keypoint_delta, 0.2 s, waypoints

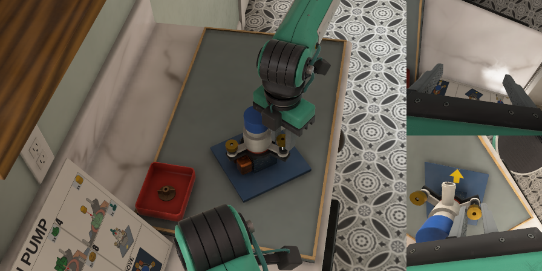R 72 853 651, 1 100 0, 72 -1 -69, 25. L -46 770 287, 0 100 0, -11 0 -99, 110. Base. Camera 980, -8 78 62, 99 10 0

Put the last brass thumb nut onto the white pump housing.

R501504500517500483482500517 L500500500 B500500500
